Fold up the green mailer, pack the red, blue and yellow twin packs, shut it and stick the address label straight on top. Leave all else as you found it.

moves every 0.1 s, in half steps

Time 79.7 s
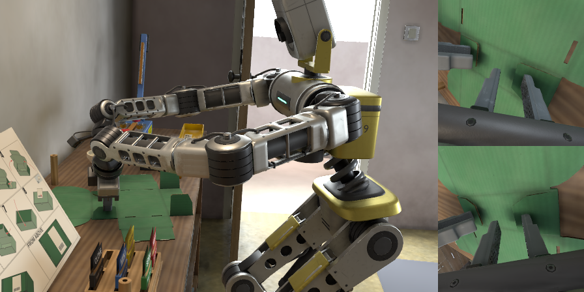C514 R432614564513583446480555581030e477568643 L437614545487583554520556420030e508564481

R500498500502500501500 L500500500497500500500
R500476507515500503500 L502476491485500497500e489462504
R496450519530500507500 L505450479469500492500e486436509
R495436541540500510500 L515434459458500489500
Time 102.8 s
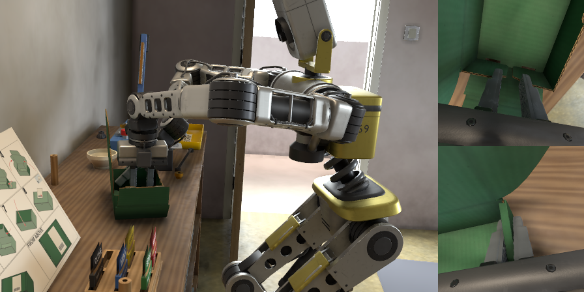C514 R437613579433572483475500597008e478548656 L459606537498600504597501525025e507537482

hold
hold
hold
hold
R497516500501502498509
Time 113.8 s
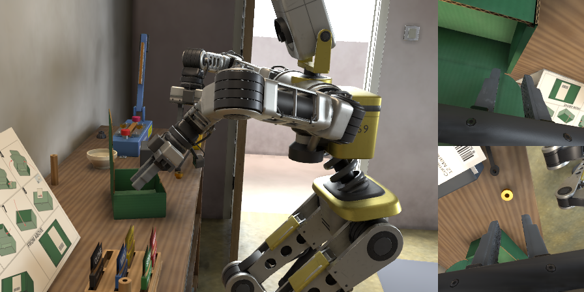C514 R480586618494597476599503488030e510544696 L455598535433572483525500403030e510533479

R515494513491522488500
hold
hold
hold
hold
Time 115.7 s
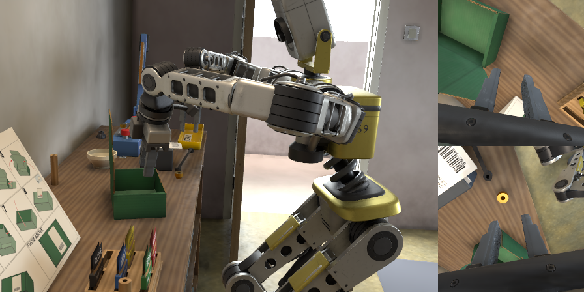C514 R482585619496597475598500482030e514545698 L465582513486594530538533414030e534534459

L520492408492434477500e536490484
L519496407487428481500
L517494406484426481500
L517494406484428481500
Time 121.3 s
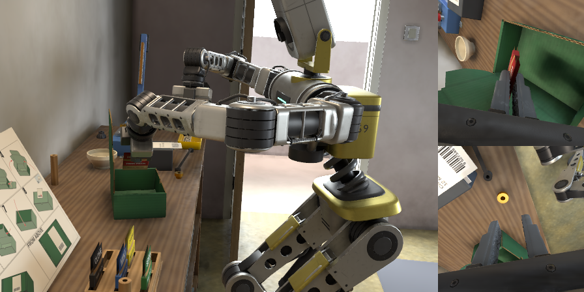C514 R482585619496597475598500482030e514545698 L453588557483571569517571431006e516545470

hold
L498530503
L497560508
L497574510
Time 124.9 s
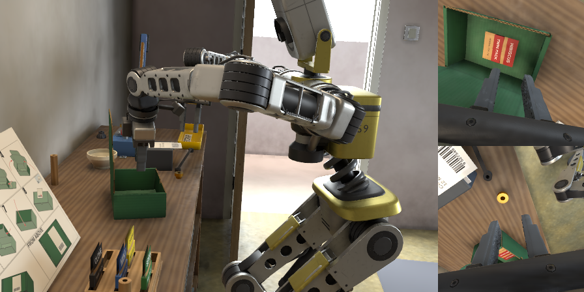C514 R482585619496597474598500482030e514545698 L458588539492595530523531408031e516529475

L536466360510488500500
L528474361505476496500
L516484370497460490500
L503492378491446486500
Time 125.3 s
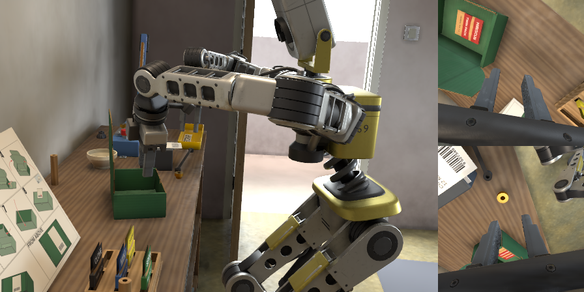C514 R482585619496597474598500482030e514545698 L465582513489594533535535413031e535532459

L495494382487438483500e528490489
L494496384486434482500e519488494
L495496385485434484500e514488498
L497496383486436485500
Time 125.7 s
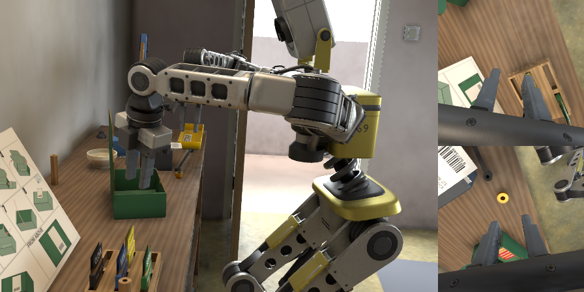C514 R482585619496597475598500482030e514544698 L464580485489598517578519441031e540530457

L497494386486438485500
L499498387487438483500
L498508392487438483500
L500524403488444486500
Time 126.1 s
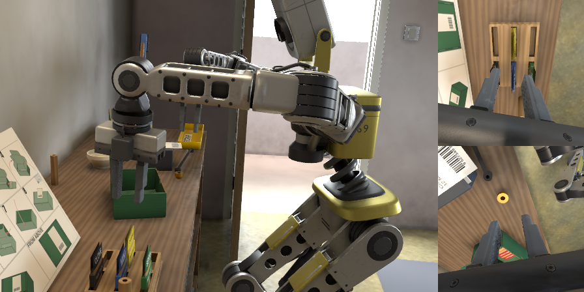C514 R482585619496597475598500482030e514545698 L464580460496600505598505482031e538530458

L499548434490464490500
L499566467494482495500
L500548490
hold
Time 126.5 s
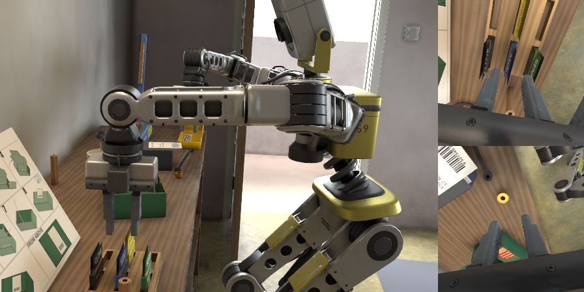C514 R482585619496597475598500482030e514545698 L464591451500600500600500501031e535533458

L499500502
hold
hold
hold
L500524500500500500497e497502500
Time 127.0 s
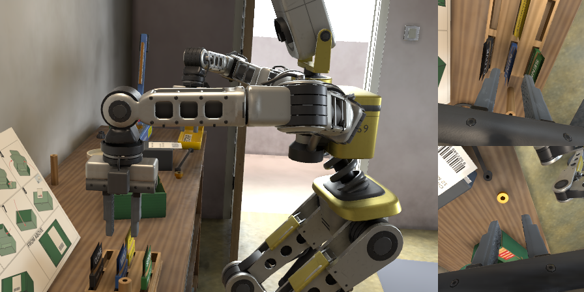C514 R482585619496597475598500482030e514545698 L464591451500600500600500500031e536533458

L500548500e496508499
L500560500500502500497
L500556500
L500534500500500500497
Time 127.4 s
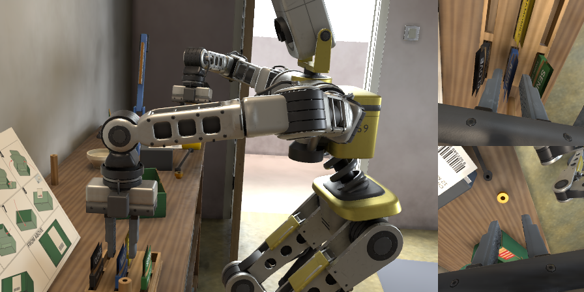C514 R482585619496597475598500482030e514544698 L464602451500600500600500499025e535536458

L500512500
L500500500502500501497
hold
L500500500500500500497
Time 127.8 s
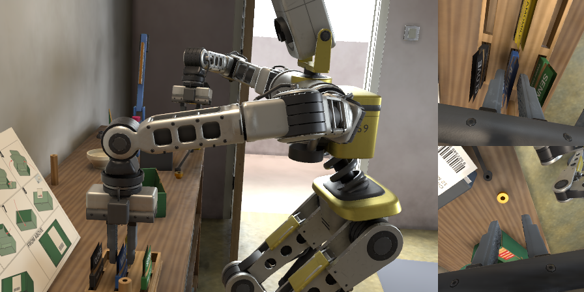C514 R482585619496597475598500482030e514544698 L464604451500600500600500499019e535537458

hold
L500500500500500500497
hold
L500500500500500500497
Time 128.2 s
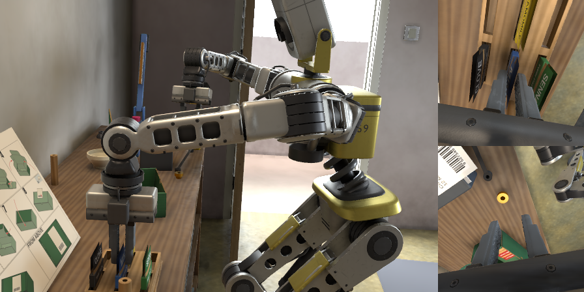C514 R482585619496597475598500482030e514544698 L464604451500600500600500499013e535537458

hold
L500500500500500500497
hold
hold
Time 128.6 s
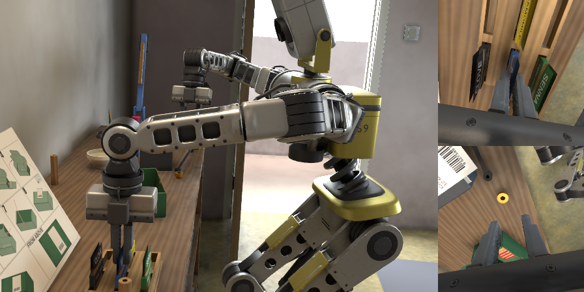C514 R482585619496597475598500482030e514544698 L464604451500600500600500499007e535537458

L500468500
L500430500
L500394500
L501382506500504500500
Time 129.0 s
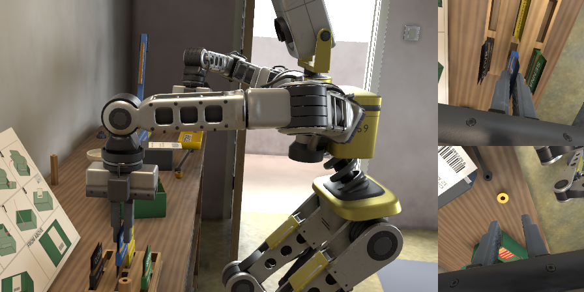C514 R482585619496597475598500482030e514544698 L464590451500600500600500500007e536533458

L501402536504520505500
L502440568508540509500e517474500
L502478591511554513500
L502502601512562514500
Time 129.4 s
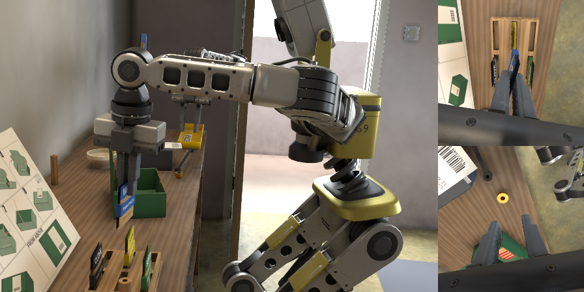C514 R482585619496597475598500482030e514545698 L464576461495600504598506479007e539528458

L503514607514564515500
L502516608514564515500
L505514608513564517500
L505514608513564517500e492506501
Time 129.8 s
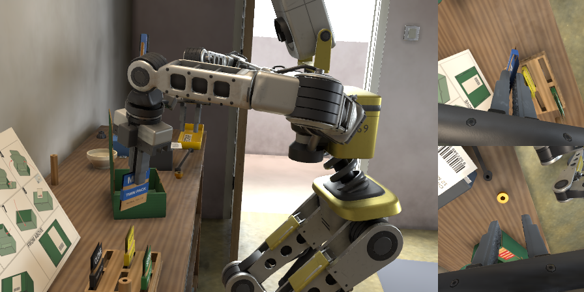C514 R482585619496597475598500482030e514545698 L464578484489598518576520438007e540531457

L505512608514564515500e486504505
L505512608515562516500e477508508
L499516613520552517500e470514510
L489518619525540516500e461516516
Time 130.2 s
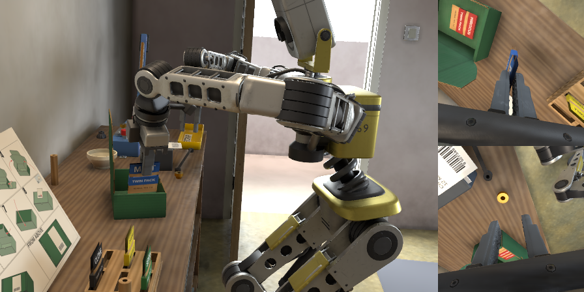C514 R482585619496597475598500482030e514544698 L465581508489594533537535414007e536532459

L477520622532522514500e457524518
L468520621539508511500e456530520
L467522619540500510500e453536523
L465522616540498510500e455542524
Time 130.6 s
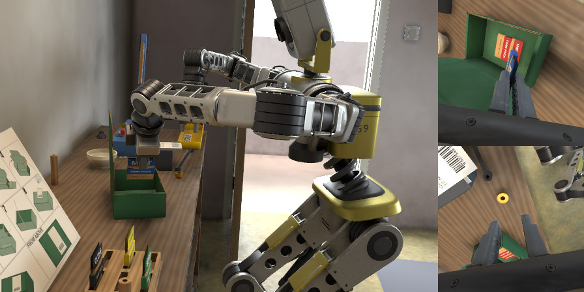C514 R482585619496597475598500482030e514544698 L459586538485579559519561423007e526538463

L468518601536498509500e461542523
L473514577530498507500e466540522
L484506543
L495502514506498502500
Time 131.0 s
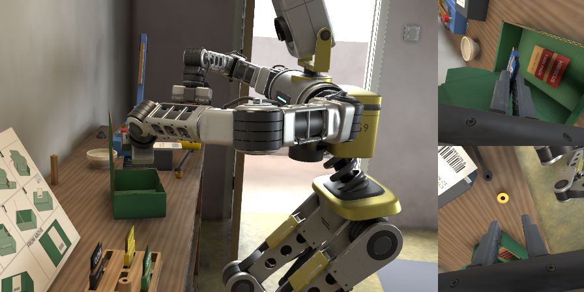C514 R482585619496597475598500482030e514544698 L454589554482565574516576437007e519545467

hold
L500500497
hold
hold
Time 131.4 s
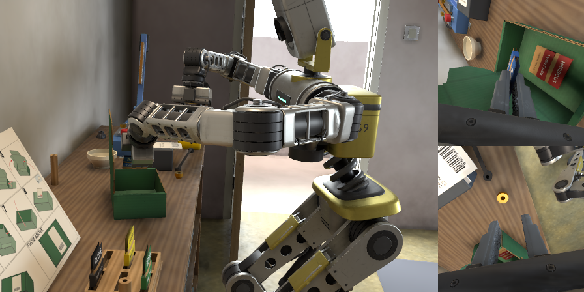C514 R482585619496597475598500482030e514544698 L454589555481564574516577438007e519546467

L499528504
L497554510
L497566510
L497562508
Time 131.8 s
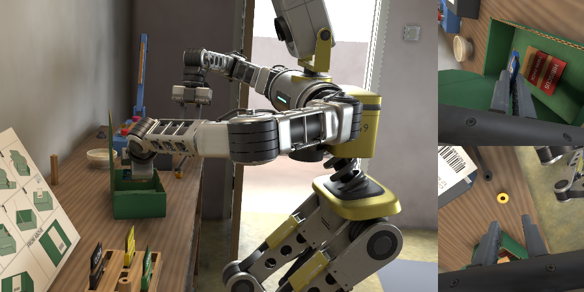C514 R482585619496597475598500482030e514544698 L454600556481564574516577438007e517550468

L498550506
L500536503
L500518500
hold
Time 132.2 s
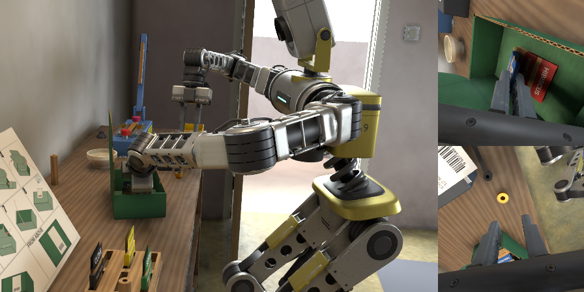C514 R482585619496597475598500482030e514544698 L454607557481564574516577438007e517555469

hold
L500500500
L500500500500500500540
L500500500500500500540
L500500500500500500535
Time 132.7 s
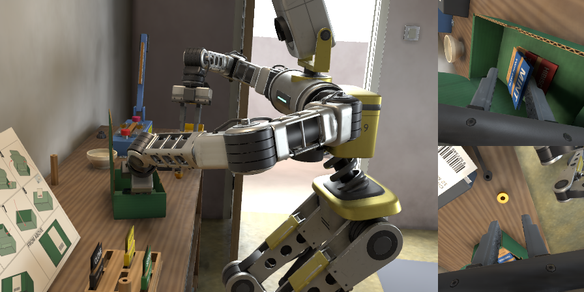C514 R482585619496597475598500482030e514544698 L453607557481564574516577438047e517555469

hold
hold
hold
L500500500498500499500
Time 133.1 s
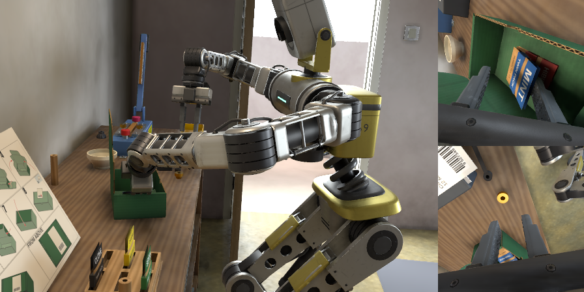C514 R482585619496597475598500482030e514544698 L453607557481564574516577438056e517555469

L499500502488500496500e483470513
L499500502475500494500
L500498503470500493500
L500500500469500492500
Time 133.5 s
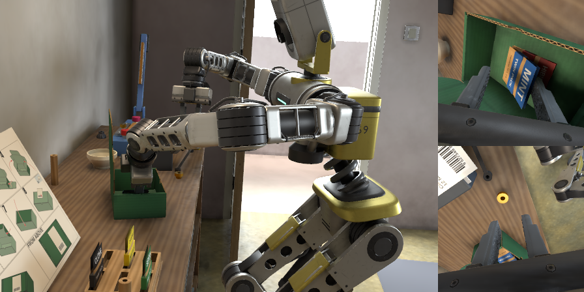C514 R482585619496597475598500482030e513545698 L454607557484577562519564425056e513546474

R500500500 L500508497467500491500
L502512494467500491500
L503516490468500493500
L502518487468500493500
